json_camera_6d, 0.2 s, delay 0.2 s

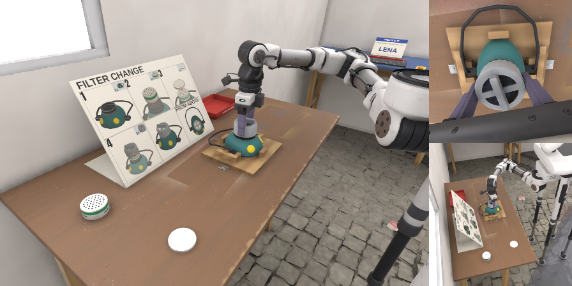R 100 -53 819, -3 86 50, 42 -45 79, 72. Base. Camera 1280, 2 -86 -51
{"arm": {"position": [0.100, -0.053, 0.819], "rotation": [-0.905, -0.234, 0.355, 0.424, -0.446, 0.788], "gripper": 0.072}, "base": [0.000, 0.000, 0.000]}

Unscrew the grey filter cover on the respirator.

{"arm": {"position": [0.099, -0.053, 0.819], "rotation": [-0.908, 0.187, -0.376, -0.418, -0.470, 0.777], "gripper": 0.063}, "base": [0.000, 0.000, 0.000]}
